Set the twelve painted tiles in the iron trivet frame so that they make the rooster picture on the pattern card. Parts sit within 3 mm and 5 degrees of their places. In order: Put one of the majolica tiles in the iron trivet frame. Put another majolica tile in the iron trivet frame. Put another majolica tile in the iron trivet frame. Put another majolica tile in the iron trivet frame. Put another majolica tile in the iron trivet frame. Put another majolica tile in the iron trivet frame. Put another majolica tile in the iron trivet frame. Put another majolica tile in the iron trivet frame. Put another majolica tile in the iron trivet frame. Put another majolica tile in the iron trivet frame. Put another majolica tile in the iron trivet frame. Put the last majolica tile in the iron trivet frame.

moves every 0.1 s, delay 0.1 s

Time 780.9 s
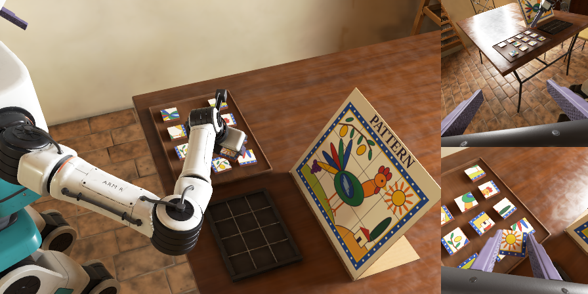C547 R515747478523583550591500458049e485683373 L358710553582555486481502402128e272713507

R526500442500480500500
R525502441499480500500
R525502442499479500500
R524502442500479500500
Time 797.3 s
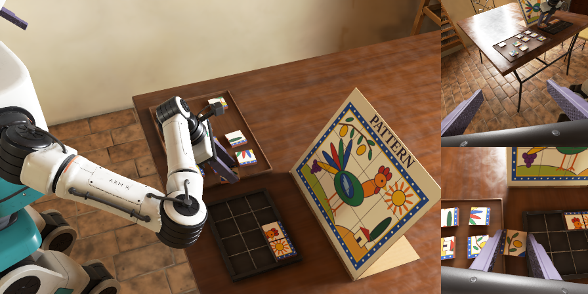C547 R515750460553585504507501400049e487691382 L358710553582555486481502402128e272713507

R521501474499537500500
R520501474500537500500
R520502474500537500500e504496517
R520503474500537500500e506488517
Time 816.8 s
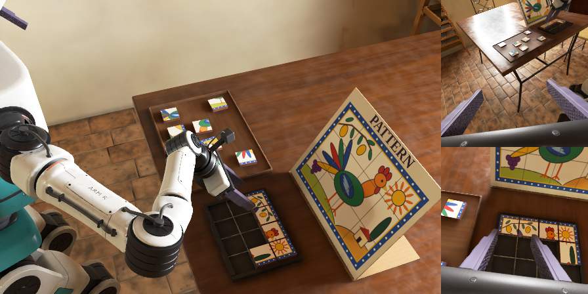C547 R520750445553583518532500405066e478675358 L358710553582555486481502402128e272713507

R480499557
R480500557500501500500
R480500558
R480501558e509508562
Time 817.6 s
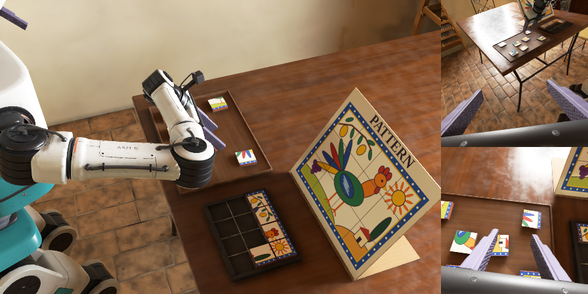C547 R503750496554583516528500404066e491684411 L358710553582555486481502402128e272713507

R481508554501500500500
R483511548501501500500
R489515532
R495517515
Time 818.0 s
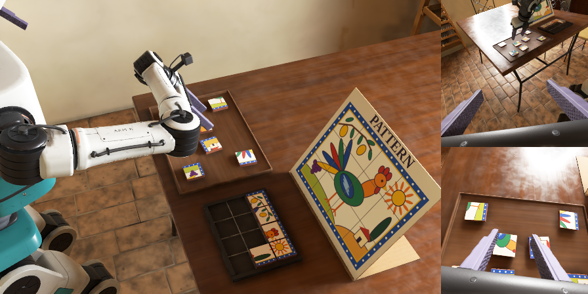C547 R495754518554583515527500404066e483688435 L358710553582555486481502402128e272713507

R499512505
R501504501
hold
hold
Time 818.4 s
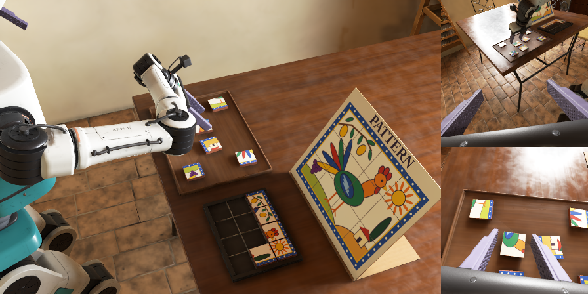C547 R494758520554583515527500404066e481691439 L358710553582555486481502402128e272713507

R500507500
R500512500
R500511499
R500506500
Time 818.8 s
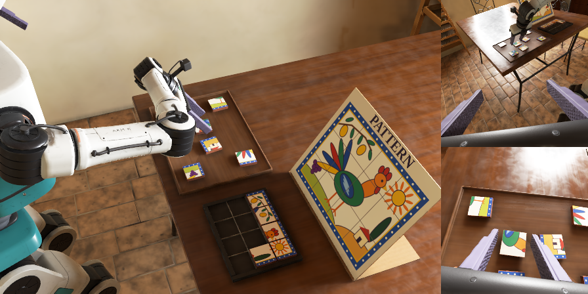C547 R494761520554583516527500404066e480692439 L358710553582555486481502402128e272713507

R500503500
hold
R500500500
R500500500500500500474
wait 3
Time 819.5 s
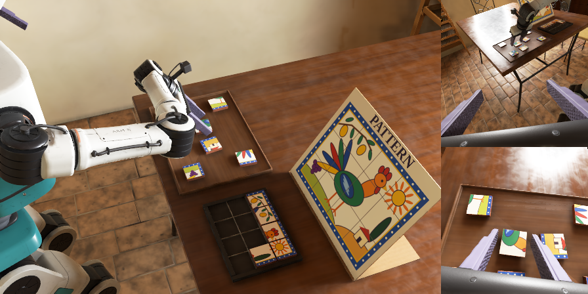C547 R494763520554583516528500404066e480693439 L358710553582555486481502402128e272713507

hold
hold
hold
hold
R500489499500499500500
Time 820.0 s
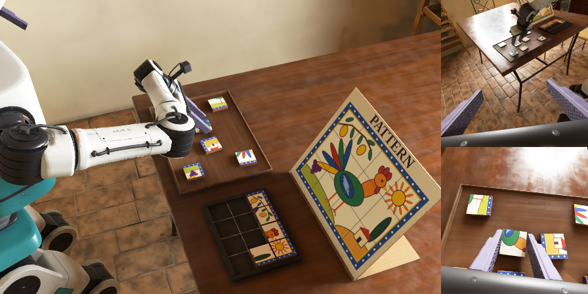C547 R494763520554583516528500404049e480693439 L358710553582555486481502402128e272713507

R502479495500497500500
R508474481500491500500
R513476464499483500500e526480447
R517482452500477500500e525480427
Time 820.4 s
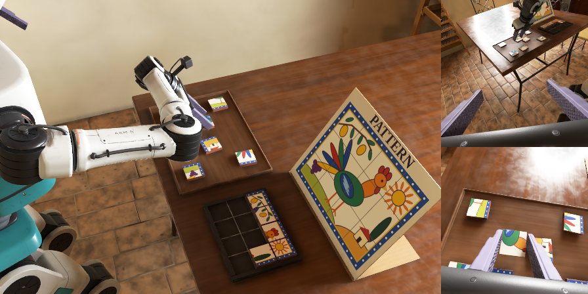C547 R496754514552583521537500407049e484689433 L358710553582555486481502402128e272713507

R519490446499474500500e517483413
R519495444499473501500e505485410
R518497443499473501500e493484409
R517498444500474500500e483484416
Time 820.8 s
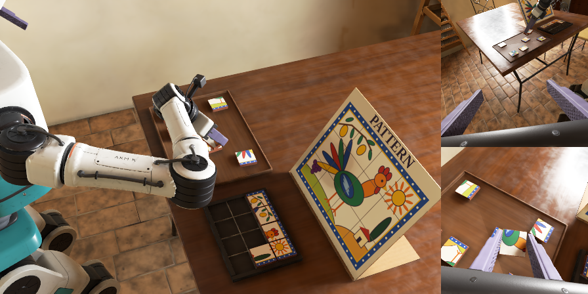C547 R504749491540583539570500429049e492681397 L358710553582555486481502402128e272713507

R517499445500474500500e476484427
R516500450499476500500
R515500455499479500500
R514501458499479500500
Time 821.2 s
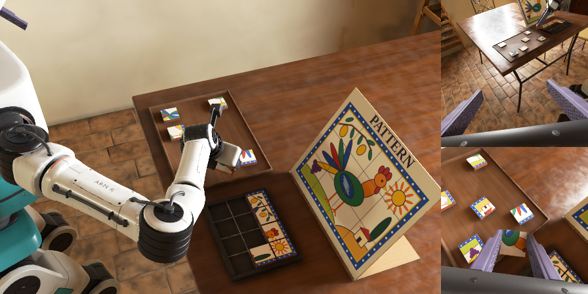C547 R511749468523583551591500459049e482675364 L358710553582555486481502402128e272713507

R513501458500479500500
R513501457500479500500
R514502455499478500500
R515503452499477500500
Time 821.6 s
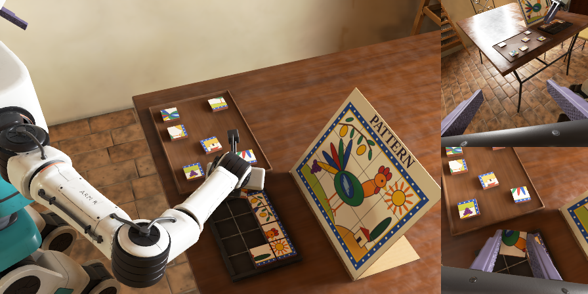C547 R518749449506583555599500489049e474672352 L358710553582555486481502402128e272713507

R515506449500476500500
R515509450501475500500
R512513458500478499500
R507518475499487499500
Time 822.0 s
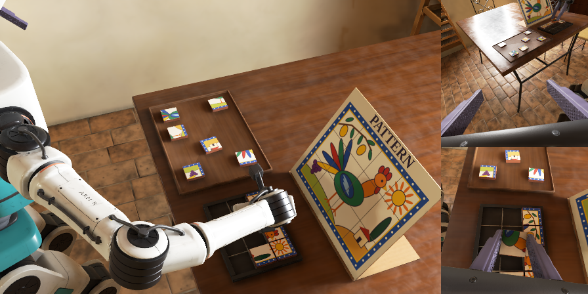C547 R525752427486582555597500525049e473673351 L358710553582555486481502402128e272713507

R502518490499494500500
R500510497
hold
R500500500
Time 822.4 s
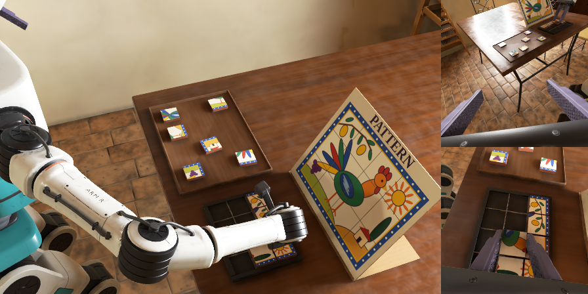C547 R526758422481583553594500533049e476675355 L358710553582555486481502402128e272713507

hold
R500502500501500498500
R500506500502501493500
R499508500503501491500
